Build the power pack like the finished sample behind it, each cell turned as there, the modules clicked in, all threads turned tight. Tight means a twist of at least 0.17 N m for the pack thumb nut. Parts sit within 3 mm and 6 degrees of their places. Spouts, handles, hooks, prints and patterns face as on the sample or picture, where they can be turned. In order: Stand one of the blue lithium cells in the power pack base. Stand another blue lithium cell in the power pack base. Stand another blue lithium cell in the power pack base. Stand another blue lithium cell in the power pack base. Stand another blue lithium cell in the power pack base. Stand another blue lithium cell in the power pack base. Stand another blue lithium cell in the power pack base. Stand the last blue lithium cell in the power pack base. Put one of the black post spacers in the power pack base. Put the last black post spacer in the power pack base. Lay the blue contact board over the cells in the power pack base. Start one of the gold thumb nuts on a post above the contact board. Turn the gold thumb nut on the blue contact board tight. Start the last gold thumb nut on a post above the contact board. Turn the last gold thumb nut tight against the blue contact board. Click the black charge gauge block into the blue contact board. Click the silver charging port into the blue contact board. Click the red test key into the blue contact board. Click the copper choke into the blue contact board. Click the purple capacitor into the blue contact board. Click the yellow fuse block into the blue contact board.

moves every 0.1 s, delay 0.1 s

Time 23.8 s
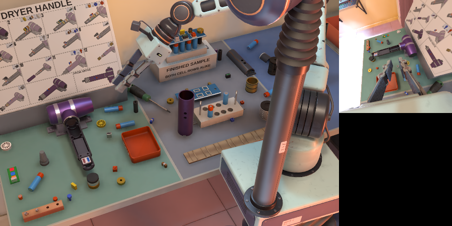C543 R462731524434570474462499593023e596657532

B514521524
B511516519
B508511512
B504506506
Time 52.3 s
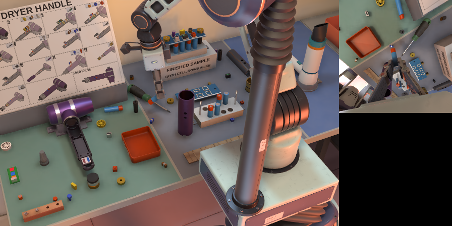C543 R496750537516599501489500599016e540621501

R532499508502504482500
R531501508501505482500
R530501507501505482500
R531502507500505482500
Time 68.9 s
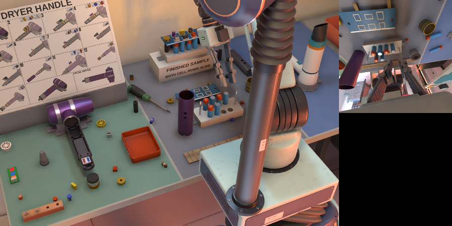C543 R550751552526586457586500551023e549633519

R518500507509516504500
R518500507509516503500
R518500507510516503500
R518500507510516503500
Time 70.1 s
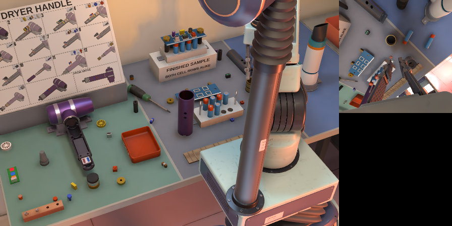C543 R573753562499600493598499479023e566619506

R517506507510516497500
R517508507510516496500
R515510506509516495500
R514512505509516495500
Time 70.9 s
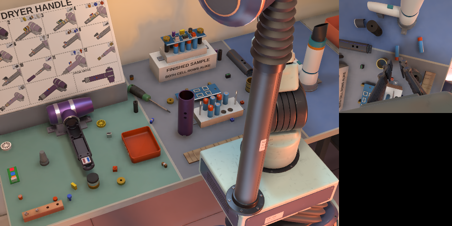C543 R586762567515597517576499435023e560621507

R504517502506515493500
R502517501506513493500
R501513501504509495500
R501508500
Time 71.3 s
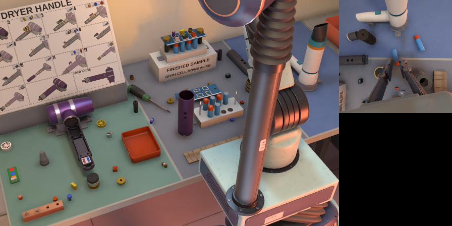C543 R588770567529594521560499420023e544628513

R501504500
hold
hold
hold
hold
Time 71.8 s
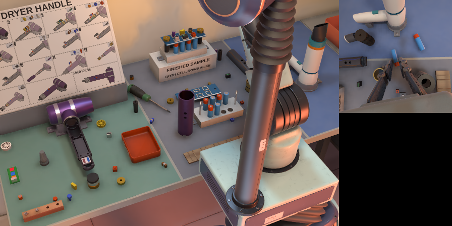C543 R588771567530593521559499419023e541631514

hold
R500504499501500500500
R500509499
R500512499
R500512500
R500510500
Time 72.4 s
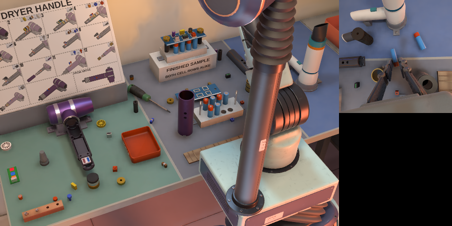C543 R588775567530593521559500419023e541633516

R500507500
hold
R500501500501500500500
R500500500
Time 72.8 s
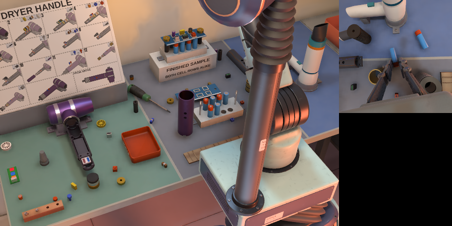C543 R588778567530593522559500419023e541635518

hold
R500500500500500500477
hold
hold
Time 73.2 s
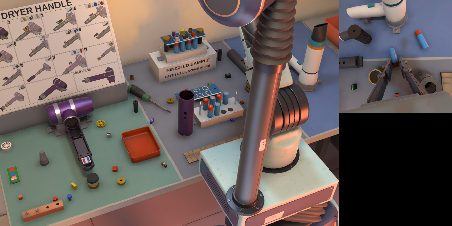C543 R588778567530593522559500419020e542635518

hold
hold
hold
R500498500
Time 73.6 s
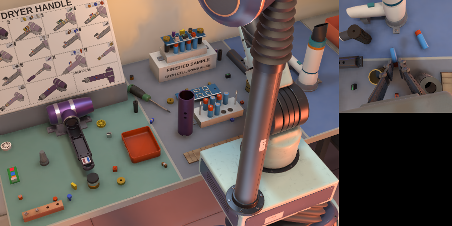C543 R588778567530593522559500419016e542635518

R500491500498501502500
R500483499496502504500
R499475499494505509500
R498470499492507513500
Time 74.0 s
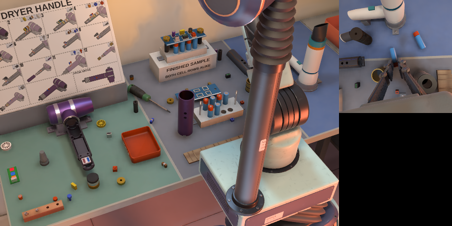C543 R588773567526595518557500418016e544632516

R498468498491508515500
R496466497491509516500
R494467495491509516500
R492468494492508516500
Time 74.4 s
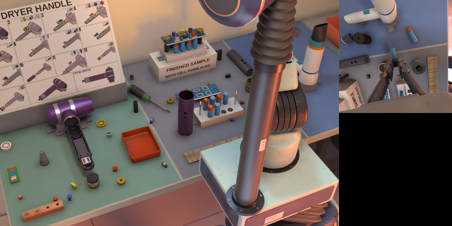C543 R586758566506600503546500411016e558623510

R490469493493508516500
R488471491493508517500
R484473489493508517500
R482477487494508517500
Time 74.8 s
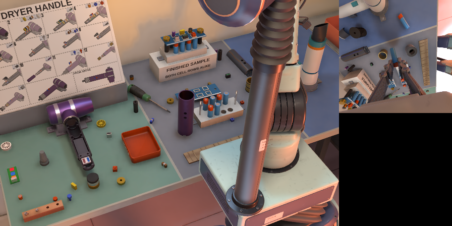C543 R581745562481598493535500406016e567619505

R478482484495508517500
R476486482495509517500
R474493480496509517500
R473498480496508518500
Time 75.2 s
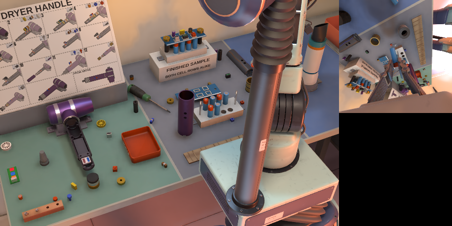C543 R572737555457590490522500402016e572617502

R474503480497508518500
R474507480497508518500
R476512482498508517500
R477517483499508517500
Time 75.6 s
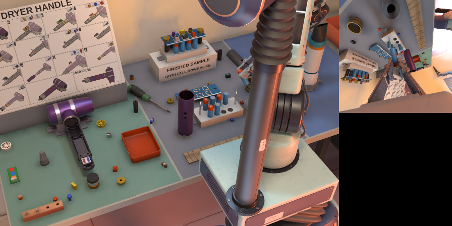C543 R560739546433574493510500400016e577618502

R481522486499508517500
R486526489499508517500
R490530492500508517500
R494531494501508517500
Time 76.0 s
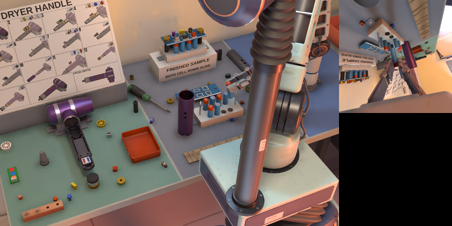C543 R552749541416554502497500400016e587627511

R497527497501506513500
R499523499501505509500
R499515499501503505500
R500507500
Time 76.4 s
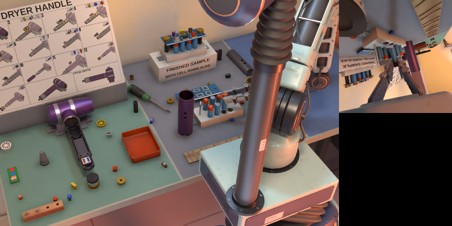C543 R551760540408537511488500401016e602645522

R500502500
hold
hold
hold
hold
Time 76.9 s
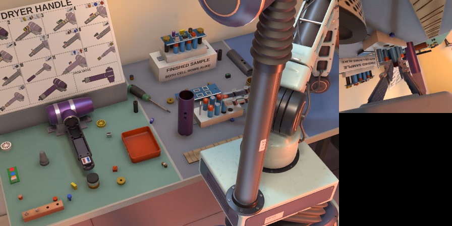C543 R551761540408537511488500401016e603648522

R500503500
R499505500499500499500
R499504500
R500503500
R501504500
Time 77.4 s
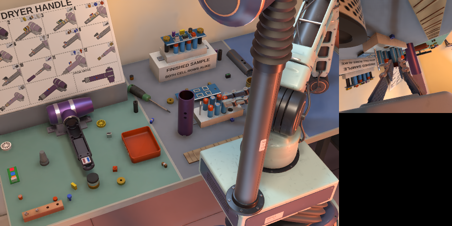C543 R550762540408538511488499401016e603648523

R500505500
hold
hold
hold
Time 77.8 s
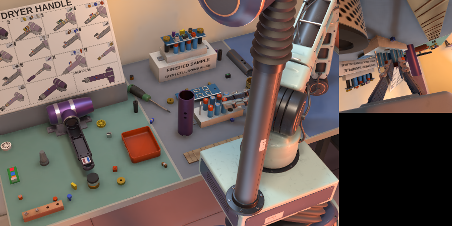C543 R550764540408538511488499401016e603650524

R500502500
R500505500
R500507500
R500507500
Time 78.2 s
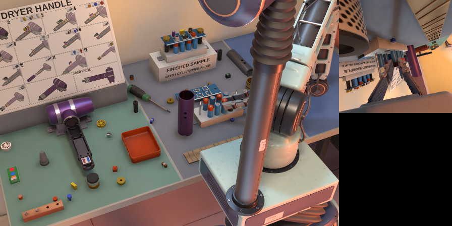C543 R550765540408538511488499401016e604651524

R500506500
R500504500
R500502500
hold
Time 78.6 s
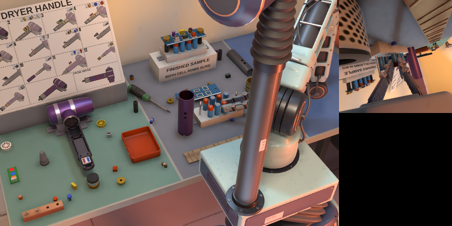C543 R550767540408538511488500401016e604653525

hold
R500501500500500500510
R500501500500500500507
hold
hold
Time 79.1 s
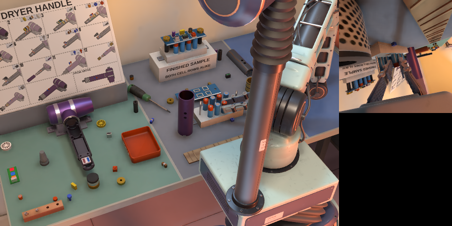C543 R550768540408537511488500401023e605654525

R500495500
R500485500
R501478500500498498500
R502476500499496494500
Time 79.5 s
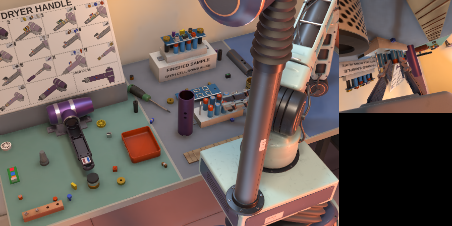C543 R551763540408538511488500401023e604651524

R506478501499495489500
R512482502499493486500
R517487503500492485500
R520491504500492484500
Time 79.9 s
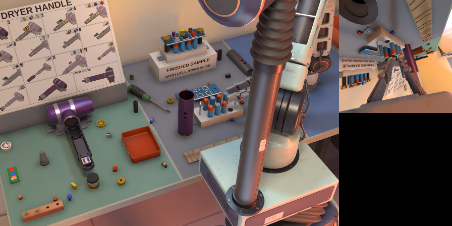C543 R554754540416554502497500400023e594635517

R521493504500491484500
R522494505501491484500
R523496504501491484500
R523498503502492484500
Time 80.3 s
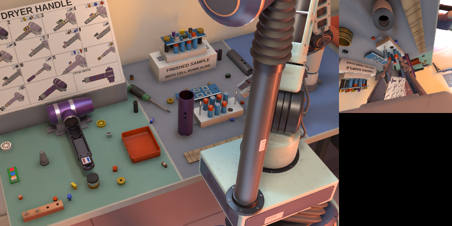C543 R564752542432573493510500401023e584626511

R523498505503492484500
R522499504503492484500
R523499504503491484500
R523499505504491484500
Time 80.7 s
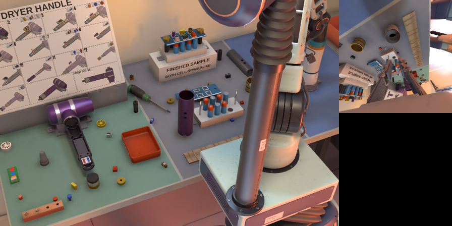C543 R574751543453587489523500403023e577621507

R523500505504492484500
R524501504505492484500
R523502504505491485500
R523502504506491485500
